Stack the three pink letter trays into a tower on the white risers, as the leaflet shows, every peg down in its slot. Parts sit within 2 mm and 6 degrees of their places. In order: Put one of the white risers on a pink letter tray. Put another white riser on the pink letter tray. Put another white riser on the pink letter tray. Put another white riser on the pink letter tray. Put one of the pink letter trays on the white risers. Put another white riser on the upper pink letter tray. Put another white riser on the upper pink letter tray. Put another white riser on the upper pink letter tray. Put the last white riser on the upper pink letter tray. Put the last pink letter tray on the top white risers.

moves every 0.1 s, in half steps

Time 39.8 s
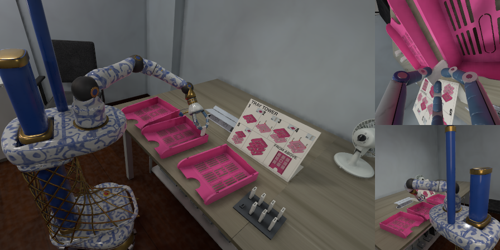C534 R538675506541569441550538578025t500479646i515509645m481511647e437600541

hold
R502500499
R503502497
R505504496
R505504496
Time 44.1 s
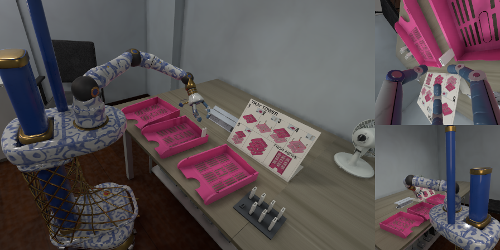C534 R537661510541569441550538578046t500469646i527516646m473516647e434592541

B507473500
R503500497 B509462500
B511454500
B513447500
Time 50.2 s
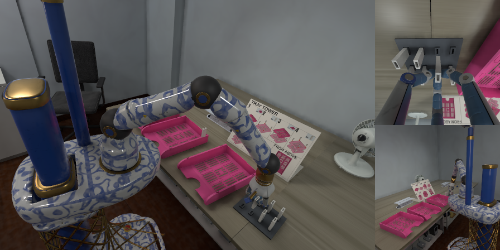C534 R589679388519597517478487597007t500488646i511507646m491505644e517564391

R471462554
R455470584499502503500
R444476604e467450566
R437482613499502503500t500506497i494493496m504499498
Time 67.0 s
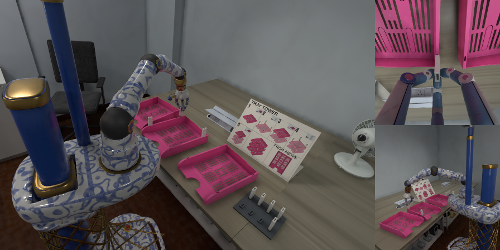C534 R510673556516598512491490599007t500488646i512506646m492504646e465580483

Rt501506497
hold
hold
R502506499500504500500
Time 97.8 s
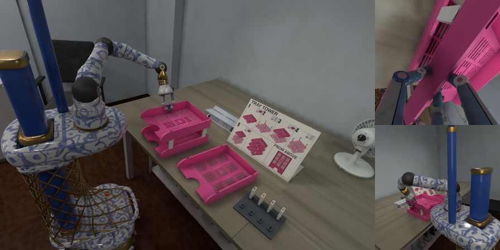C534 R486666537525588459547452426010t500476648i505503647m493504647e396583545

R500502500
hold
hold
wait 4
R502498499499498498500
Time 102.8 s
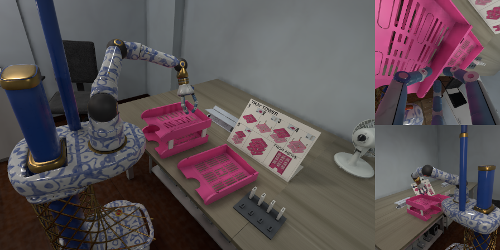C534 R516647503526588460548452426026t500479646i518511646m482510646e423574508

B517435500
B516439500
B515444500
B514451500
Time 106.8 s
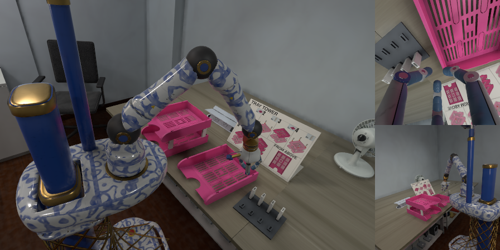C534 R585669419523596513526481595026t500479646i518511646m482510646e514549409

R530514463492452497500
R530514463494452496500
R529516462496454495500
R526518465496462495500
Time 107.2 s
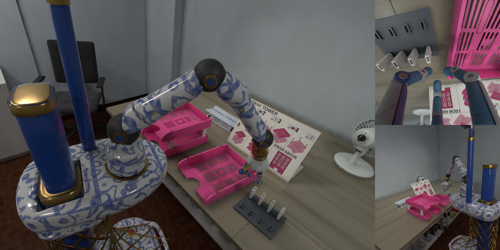C534 R591672412520597516492485599026t500479646i518511646m482510646e520555399

R521518474496468495500
R513520486497478497500
R507524491499490498500
R503516497
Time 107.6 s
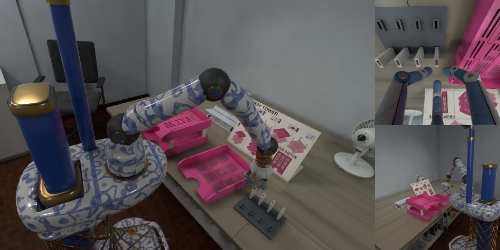C534 R594677409519597517478487597026t500479646i518511646m482510646e524559394

R500506500500500500500
hold
hold
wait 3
R502498499
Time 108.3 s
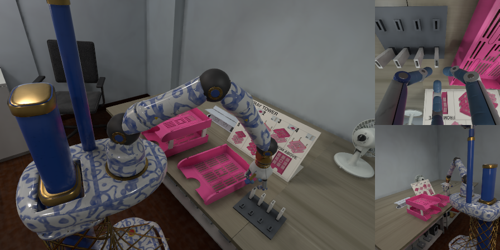C534 R594677409519597517478487597026t500479646i518511646m482510646e524560394

hold
hold
hold
R502508499499498498500
R504520498501496497500
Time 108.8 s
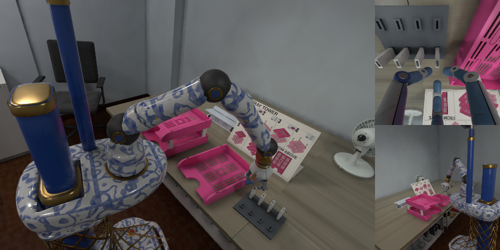C534 R594677409519597517478487597026t500479646i518511646m482510646e524560394

R504532498
R502538499
R500536500
R500528500t500502500i499499500m502499500
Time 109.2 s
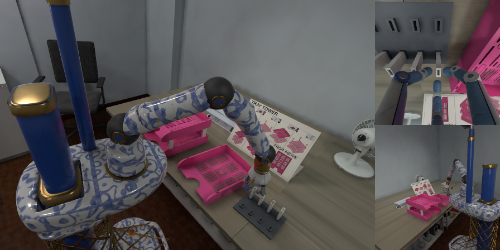C534 R595685408520596518476487596026t500479646i518511646m482510646e527565393

R500518500t500508500i494496500m507496500
R500508500t500504500i497498500m503499500
Rt500504499i495497498m506497498
Rt500502500i499499500m502499500
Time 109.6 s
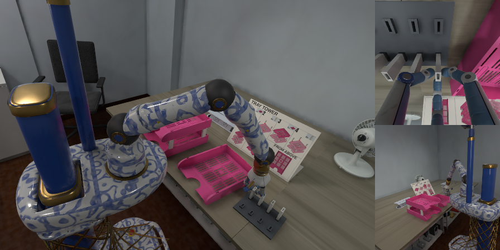C534 R595687408520596518476487596014t500485646i514508645m487507646e528567392

Rt500504501i497498501m503498501
Rt500504501i498499501m503499501
Ri496498500m503498500
Rt500502498i497498498m503498498
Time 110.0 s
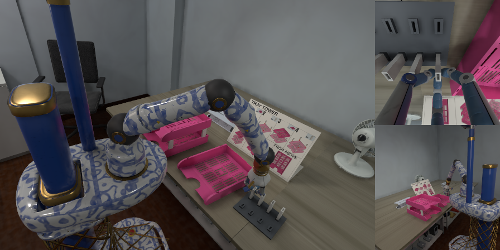C534 R595687408520596518476487596009t500488647i512508647m490506647e528567392

R500498500t500505497i493495496m506496496
R500490500t500507496i492494495m507496495
R500478500i492494495
R500462500t500505498i494495497m504498499
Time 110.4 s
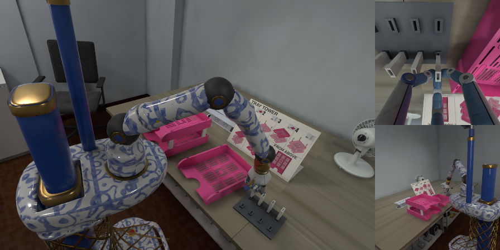C534 R595684408520596518476487596006t500489646i511507646m493504645e527565392

R498452501m503499499
R491444508i495495497
R479444522
R456448549499502503500e461448541
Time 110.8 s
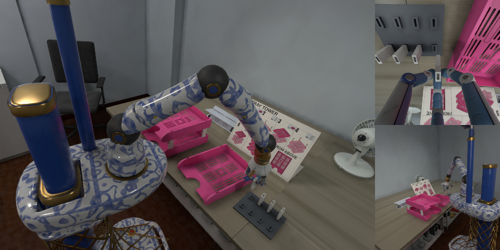C534 R593674410520596518477487596007t500489646i512507646m492504645e522557394

R433454574e452442555
R418456589499502503500
R413456591499504503500t500507497i493494496m504498498
R411458592t500507496i492493495m505497497
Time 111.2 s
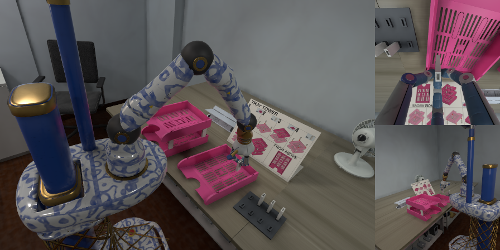C534 R577664428520597517479488597007t500489646i512507646m492505645e510545406

R410458595499502503500
R409458593499502503500t500507496
R408458591499504503500i492492495
R408458591
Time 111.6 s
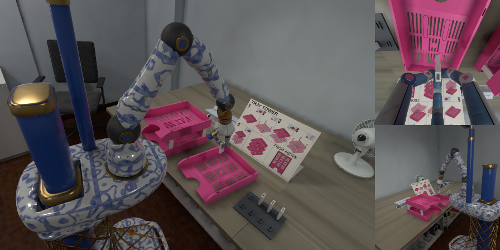C534 R556654449520597516482488598006t500489646i512507646m493504645e494536416

R406458590499502503500
R405460588499502503500
R404462586499502503500
R404464586499502503500
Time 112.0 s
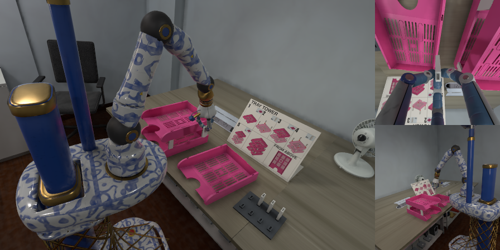C534 R536646468519597515483488598006t500489646i512507646m493504645e479531420

R401468585499504503500
R397474585499504503500
R397478585499502503500
R396482583499502503500
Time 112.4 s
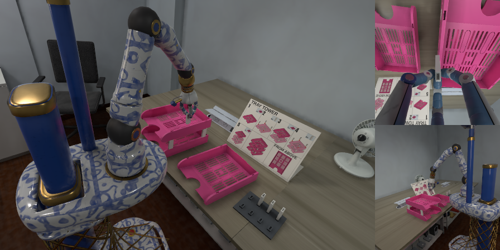C534 R514640486519597513486489598006t500489646i512507646m493504645e470529424

R393488582499504503500
R392492583
R391496581501502502500e468512542
R391500576501504502500e465516545
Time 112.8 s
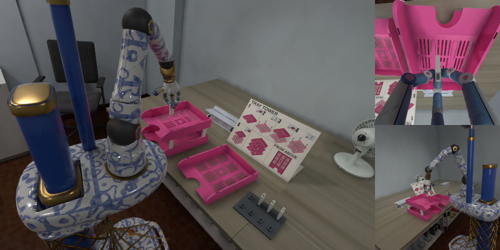C534 R494639502518598512488490599006t500489646i512507646m493504645e463531431

R389500577499504503500i491491494m504498498
R393500576
R400502571501502502500
R414506558
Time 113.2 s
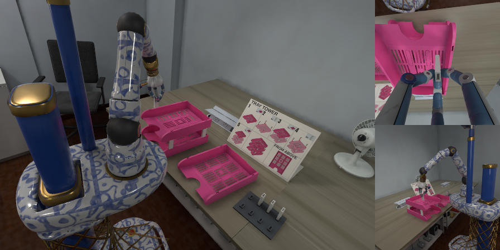C534 R470639519518598511491490599006t500489646i512506646m493504645e456536442

R432512544501502502500
R458520529t500507497i493493495m502499499
R482524514t500505498i494494496m500499500
R495516504
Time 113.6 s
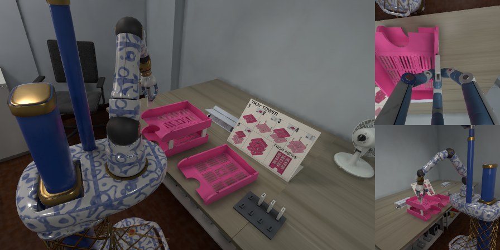C534 R462644525517598511492491599007t500489646i512506646m492504645e453540448

Rt500506497
R499500498m501500500
hold
hold
hold
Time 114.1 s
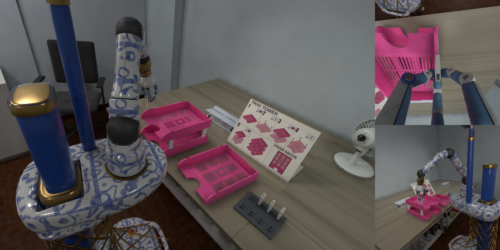C534 R462644525517598511491490599007t500489646i512507646m492505646e453540448

R506508500502502499500
R510514498502506499500
Ri493493495m502499499
R502502499m502498499
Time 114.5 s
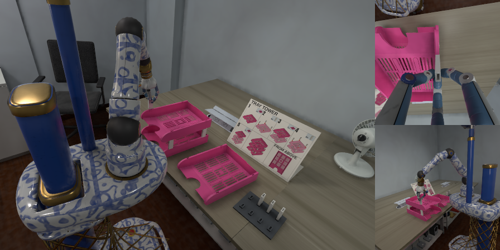C534 R463646525518598511494489599007t500489646i512507646m492505646e453541449

Rt500507497
hold
hold
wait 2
R502500499
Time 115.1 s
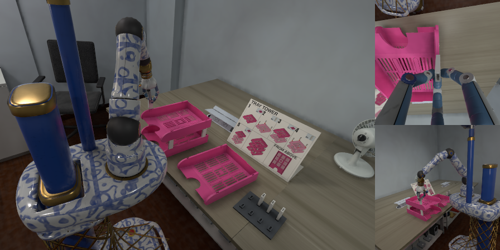C534 R463646525518598512494489599007t500489646i512507646m492504646e453541449

R503502501
R503508501
R500512500
R499512498
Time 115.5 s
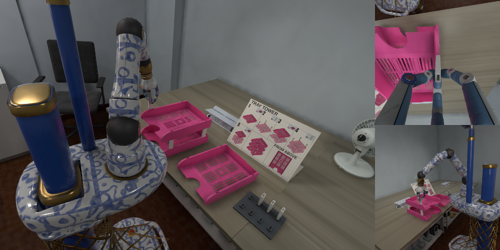C534 R463647525518598512494489599006t500489646i511507645m492504646e453541450

Ri493491496m504498498
R502508499m506497497
hold
Rm505498497
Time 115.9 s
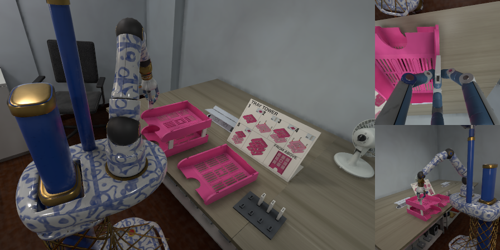C534 R463648525517598512494489599005t500489646i510507645m493504645e453541450

hold
R500504500
R500498500
R500492500
R499494498497500497500
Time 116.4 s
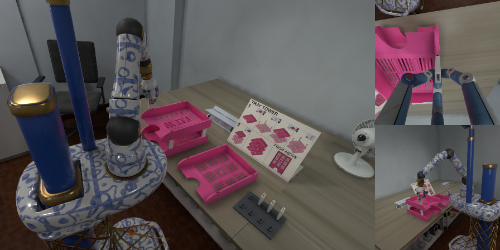C534 R463647525517598512494489599005t500489646i511507646m493504645e453541450

R499496498496498495500
R500500500
hold
hold
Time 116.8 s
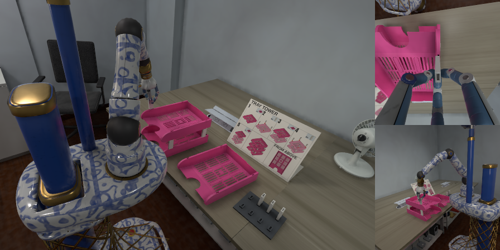C534 R463647525519598510493491599005t500489646i511507646m494504645e452542450

hold
hold
R498500501498500505500
R496498502497500508500
Rt501508496i494491495m503498498
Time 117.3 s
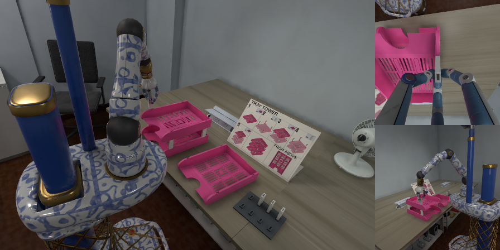C534 R463647525517598509493492599005t500489646i511507646m494504645e453542451

R498500501499500503500
R500500500
hold
hold
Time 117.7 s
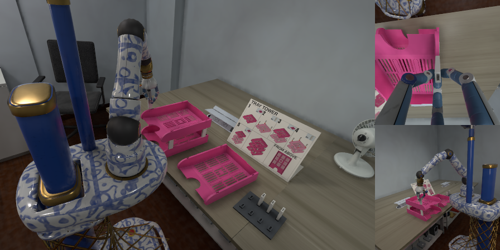C534 R463647525516598508493493600005t500489646i511507646m493504645e454542451

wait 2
R502500499
R504500498
R502506499
R500514500
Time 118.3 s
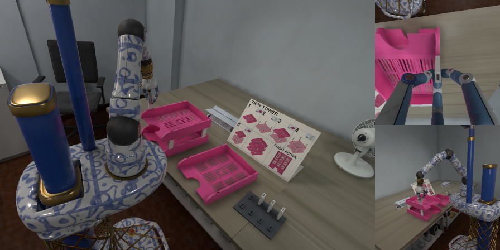C534 R463648525516598508493493600005t500489646i511507646m493504645e454542451

R500512500
R501506502
hold
R500500500
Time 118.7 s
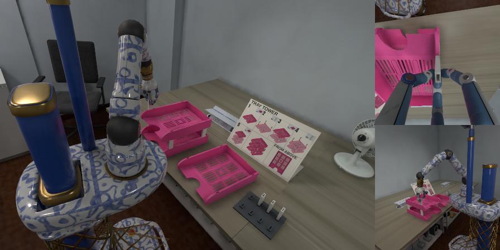C534 R463649525516598508493493600005t500489646i511507646m493504645e454543452

hold
hold
Rt500504498i497496498m501499499
R502498499t500499500i499500500m501500500
Ri501500500m499500500
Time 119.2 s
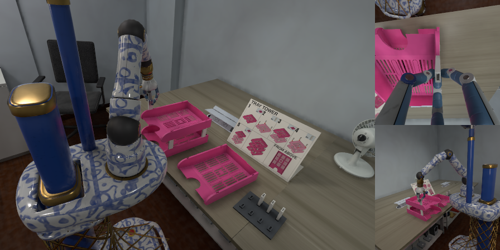C534 R463649525516598508493493600006t500488647i512507646m493504645e454543452

Rt500499500i501500500m498501500
Rt500498500i502501500
Rt500497500i503501500m497502500
R500498500t500492500i507504500m492505501
R500490500i506503500m492505501
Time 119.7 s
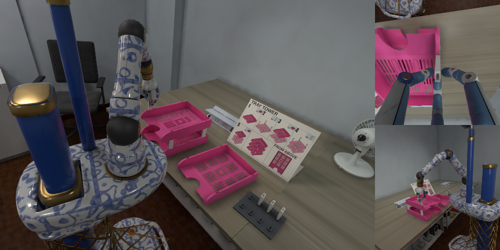C534 R463648525516598508493493600019t500482647i516510646m488507645e454543452

R500478500i503501500m493504501
R500460500t500499500
R499444498
R505444496i500500501
